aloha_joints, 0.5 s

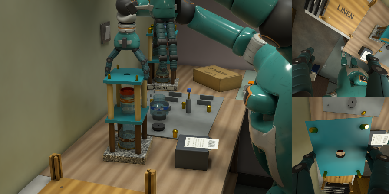R joints 118 66 -83 81 -70 97 61, 530 -237 303, 2 2 -100, -94 34 -2, 122, tips 0 -70 146, 12 69 147, -12 69 147. L joints 137 55 -86 62 -60 115 -49, 491 187 468, 0 0 -100, 0 -100 0, 126, tips 0 75 145, 12 -74 147, -12 -74 147. Torso joints 463. Base. Camera 671 1088 703, -14 -93 -34, -99 16 -1
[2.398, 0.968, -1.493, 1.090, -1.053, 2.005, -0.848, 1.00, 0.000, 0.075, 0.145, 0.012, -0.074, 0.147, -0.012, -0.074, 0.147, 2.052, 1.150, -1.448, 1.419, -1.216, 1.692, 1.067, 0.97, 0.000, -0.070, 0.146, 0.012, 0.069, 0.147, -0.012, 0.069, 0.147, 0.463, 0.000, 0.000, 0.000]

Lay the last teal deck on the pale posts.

[2.400, 0.969, -1.492, 1.090, -1.053, 2.006, -0.848, 1.00, 0.000, 0.075, 0.145, 0.012, -0.074, 0.147, -0.012, -0.074, 0.147, 2.054, 1.152, -1.448, 1.425, -1.219, 1.691, 1.071, 1.00, 0.000, -0.075, 0.145, 0.012, 0.074, 0.146, -0.012, 0.074, 0.147, 0.463, 0.000, 0.000, 0.000]
